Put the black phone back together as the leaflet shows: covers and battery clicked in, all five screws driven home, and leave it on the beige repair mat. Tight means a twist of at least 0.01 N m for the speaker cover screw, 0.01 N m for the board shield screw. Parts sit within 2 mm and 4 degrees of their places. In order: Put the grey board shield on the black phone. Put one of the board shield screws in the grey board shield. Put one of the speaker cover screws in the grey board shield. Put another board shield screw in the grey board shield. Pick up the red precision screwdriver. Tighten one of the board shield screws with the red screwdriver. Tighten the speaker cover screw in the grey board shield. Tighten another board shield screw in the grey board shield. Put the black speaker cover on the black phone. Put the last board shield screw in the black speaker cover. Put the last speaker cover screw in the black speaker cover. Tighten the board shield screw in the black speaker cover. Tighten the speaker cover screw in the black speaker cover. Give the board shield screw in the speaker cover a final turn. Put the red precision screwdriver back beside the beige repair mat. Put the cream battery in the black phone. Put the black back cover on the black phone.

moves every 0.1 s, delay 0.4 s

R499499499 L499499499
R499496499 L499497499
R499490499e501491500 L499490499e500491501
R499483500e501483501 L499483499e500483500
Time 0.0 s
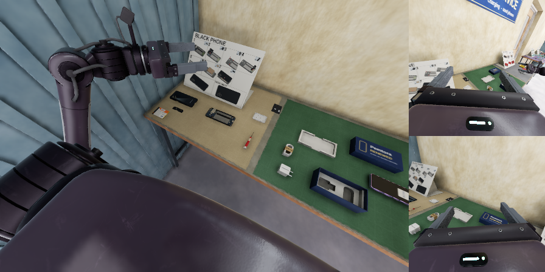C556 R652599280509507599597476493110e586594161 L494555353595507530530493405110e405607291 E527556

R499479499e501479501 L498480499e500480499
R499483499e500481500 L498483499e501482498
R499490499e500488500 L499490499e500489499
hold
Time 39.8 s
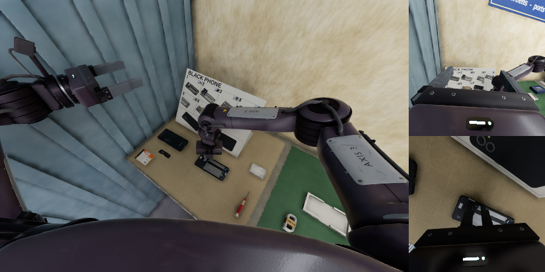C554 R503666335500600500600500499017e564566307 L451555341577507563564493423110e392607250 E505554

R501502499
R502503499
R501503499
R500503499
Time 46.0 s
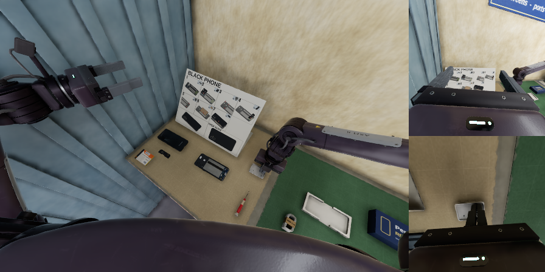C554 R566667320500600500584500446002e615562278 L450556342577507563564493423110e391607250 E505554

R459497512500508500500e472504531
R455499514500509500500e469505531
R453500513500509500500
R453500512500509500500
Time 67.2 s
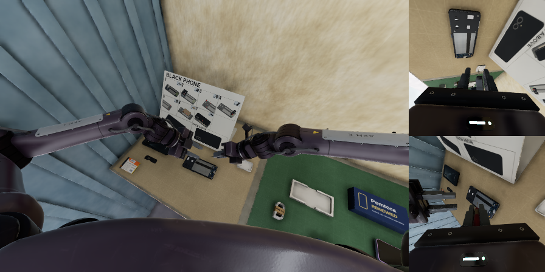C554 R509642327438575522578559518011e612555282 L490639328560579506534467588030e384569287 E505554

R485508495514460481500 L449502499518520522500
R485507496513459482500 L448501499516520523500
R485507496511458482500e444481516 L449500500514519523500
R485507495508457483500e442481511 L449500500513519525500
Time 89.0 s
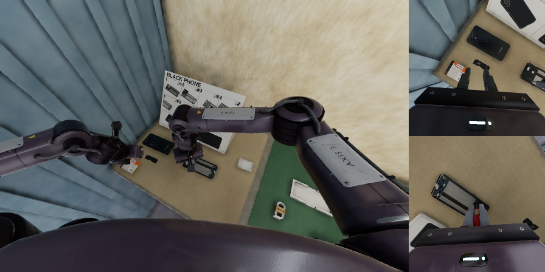C554 R482658324500600501405500470011e550565308 L426641329500589545600500500030e369556254 E505554

R500499499500447500500
R500499499500446500500
R501499499500446500500e492483500
R501499499500447500500
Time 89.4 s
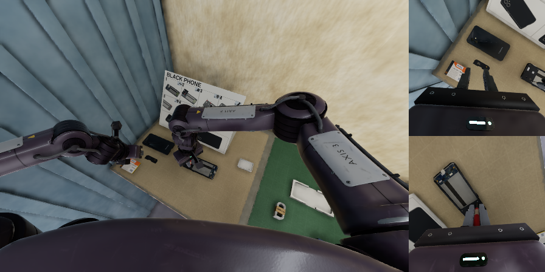C554 R482657323500600500420500440011e550563308 L426641329500589545600500500030e369555254 E505554

R500499498500447500500
R500499498500446500500e489483498
R501499499500447500500
R501500499500447500500e492490498
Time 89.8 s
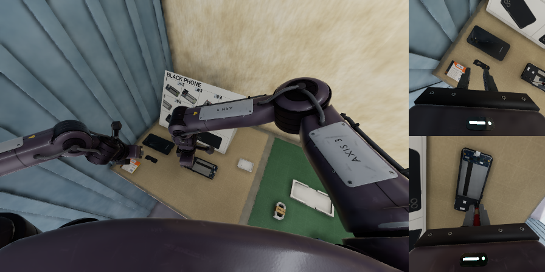C554 R482657324500600500491500400011e547555308 L426641329500589545600500500030e369555254 E505554

R501500498500447501500e496499499
R501499499500446501500e500501500
R501499499500446500500e499501500
R501499498501447500500e499502500
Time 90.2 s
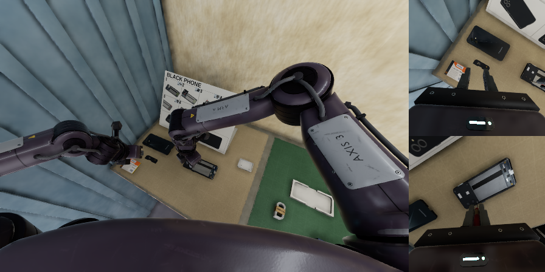C554 R482657324501600500574500433011e543547307 L427641329500589545600500500030e369555254 E505554

R501499498501447500500e499501500
R501500498500447500500e499501500
R501500498500446500500e496500499
R501499499500446500500e499501500
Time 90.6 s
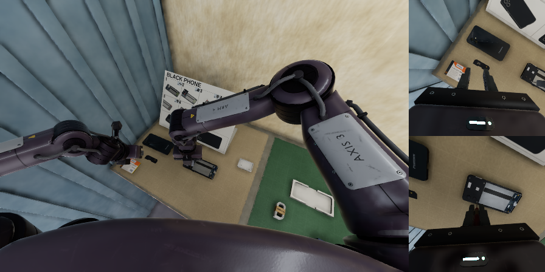C554 R482657323500600500600500509011e543546307 L427641329500589545600500500030e369556254 E505554

R501499499500447500500e499501500
R502499499500447500500e499500500
R502500498500446500500e499501500
R502499499500446500500e499502500
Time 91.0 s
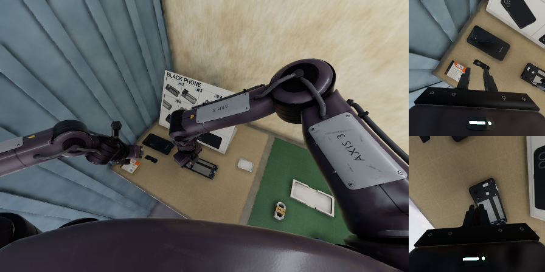C554 R482657323500600500560500580011e543546307 L426641329500589545600500500030e369555254 E505554

R501499499500447500500e499502500
R501499499500447500500e496498499
R501500499500450500500
R501500500500469500500
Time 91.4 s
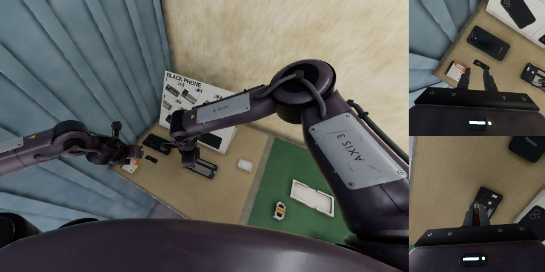C554 R482657323500600500482500598011e543546307 L427641329500589545600500500030e369555254 E505554

hold
hold
R501500499
hold
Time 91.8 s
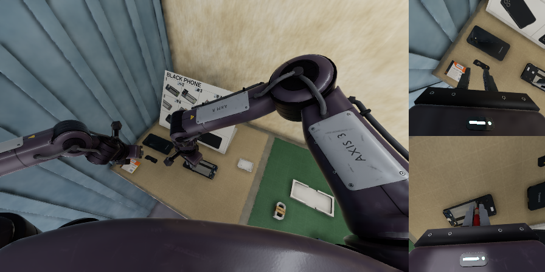C554 R482657323500600500420500560011e542544307 L427641329500589545600500500030e369555254 E505554

hold
hold
hold
hold
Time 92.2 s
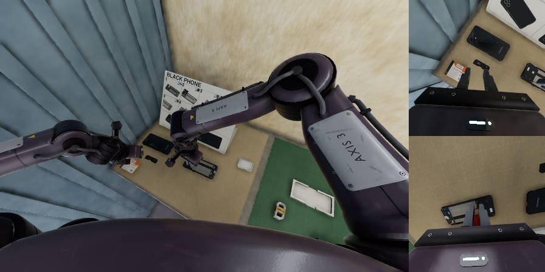C554 R482657323500600500418500557011e541543307 L427641329500589545600500500030e369555254 E505554

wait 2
R501500498
R500503498
R500505498500503500500e502513502
R501504499500522500500e509522504
R501504499500543501500
R501505499500553501500
R501504498500554500500
